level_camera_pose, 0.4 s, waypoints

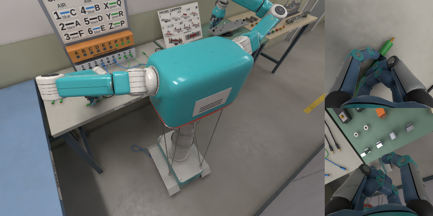R 348 479 1101, -15 98 14, 71 20 -67, 0, tips 0 18 96, 15 0 123, 0 -16 68, -15 0 123. L -430 747 632, -44 87 -23, -77 -50 -40, 0, tips 0 -18 96, 8 0 121, 0 16 68, -7 0 121. Base. Camera 1597, 1 78 62, 100 -1 0
R587620525485598514571520433000t500500500i500500500m500500500r500500500 L392687408456587477423450460000t500500500i500500500m500500500r500500500 B500500500

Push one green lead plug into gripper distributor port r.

Rt500506489m500500507 L392686408456587477423451460000t500494489i488500493m500500507r512500493
